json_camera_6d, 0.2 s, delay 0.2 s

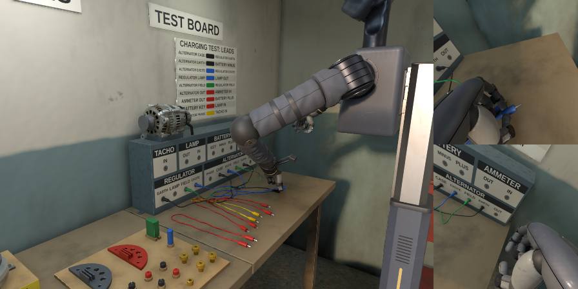R 449 -57 1494, -13 99 4, -80 -13 59, 9, tips 18 30 107, 18 64 108, 6 44 74, -10 40 66, -22 39 59. L 294 205 1285, 31 92 25, -18 31 -93, 1, tips 18 -36 106, 18 -57 108, 7 -45 62, -10 -44 55, -22 -42 50. Base. Camera 496, 0 -98 -21
{"right": {"position": [0.449, -0.057, 1.494], "rotation": [-0.588, -0.046, -0.807, -0.798, -0.128, 0.589], "gripper": 0.009, "thumb": [0.018, 0.030, 0.107], "index": [0.018, 0.064, 0.108], "middle": [0.006, 0.044, 0.074], "ring": [-0.010, 0.040, 0.066], "little": [-0.022, 0.039, 0.059]}, "left": {"position": [0.294, 0.205, 1.285], "rotation": [0.932, -0.244, -0.266, -0.185, 0.312, -0.932], "gripper": 0.001, "thumb": [0.018, -0.036, 0.106], "index": [0.018, -0.057, 0.108], "middle": [0.007, -0.045, 0.062], "ring": [-0.010, -0.044, 0.055], "little": [-0.022, -0.042, 0.050]}, "base": [0.000, 0.000, 0.000]}

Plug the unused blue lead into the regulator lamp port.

{"right": {"position": [0.447, -0.055, 1.492], "rotation": [-0.582, -0.045, -0.812, -0.803, -0.127, 0.582], "gripper": 0.008, "thumb": [0.018, 0.031, 0.107], "index": [0.018, 0.064, 0.108], "middle": [0.006, 0.044, 0.074], "ring": [-0.010, 0.040, 0.066], "little": [-0.021, 0.039, 0.059]}, "left": {"position": [0.292, 0.203, 1.284], "rotation": [0.936, -0.248, -0.251, -0.168, 0.312, -0.935], "gripper": 0.000, "thumb": [0.019, -0.048, 0.099], "index": [0.021, -0.045, 0.100], "middle": [0.007, -0.045, 0.061], "ring": [-0.010, -0.043, 0.055], "little": [-0.022, -0.042, 0.050]}, "base": [0.000, 0.000, 0.000]}
